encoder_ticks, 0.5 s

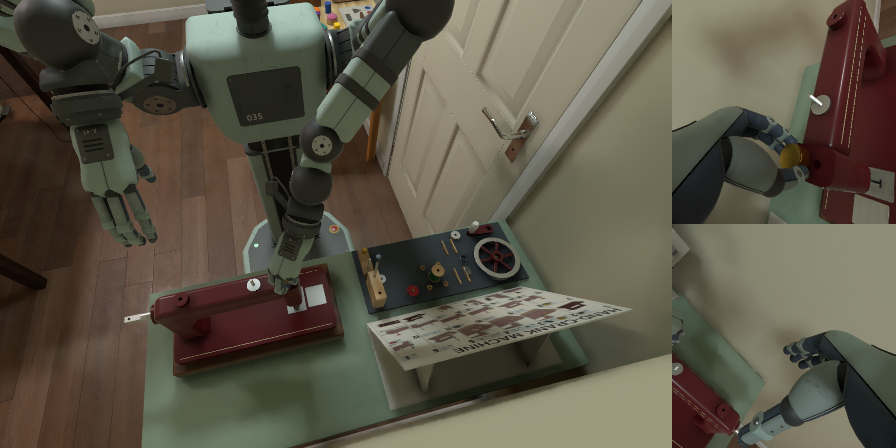R joints 161 38 65 111 78 -24 -21, 437 -186 478, 0 0 -100, 100 0 0, 81, tips 13 -10 103, 18 89 104, 3 90 105, -11 90 102. L joints 136 6 45 112 23 4 -23, 471 -34 241, 0 0 -100, -78 63 0, 20, tips 13 -24 104, 20 -57 105, 5 -57 105, -9 -35 47. Torso joints 782. Base. Camera 750 -7 849, -52 13 -85, 24 97 0
3883,2480,2784,3307,2932,1779,1812,81,13,-10,103,18,89,104,3,90,105,-11,90,102,3600,2114,2561,3327,2304,2094,1783,20,13,-24,104,20,-57,105,5,-57,105,-9,-35,47,782,0,0,2048

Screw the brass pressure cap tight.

3883,2481,2784,3307,2933,1779,1811,81,13,-10,103,18,89,104,3,90,105,-11,90,102,3571,2162,2524,3277,2175,1972,1518,6,14,-40,99,19,-49,103,5,-50,102,-9,-36,47,782,0,0,2048
